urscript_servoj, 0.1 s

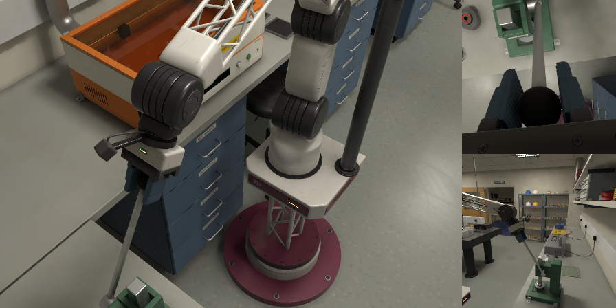R joints -8 -10 19 94 -5 48 10, 769 90 1313, 47 0 -88, 0 -100 0, 36. Camera 1088 545 1984, -53 -42 -73, -62 78 0
servoj([-0.1356, -0.1659, 0.3338, 1.6451, -0.0866, 0.8416, 0.1788])
rq_move(157)

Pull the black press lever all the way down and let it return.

servoj([-0.1432, -0.2323, 0.3615, 1.7376, -0.0862, 0.8122, 0.1901])
rq_move(255)
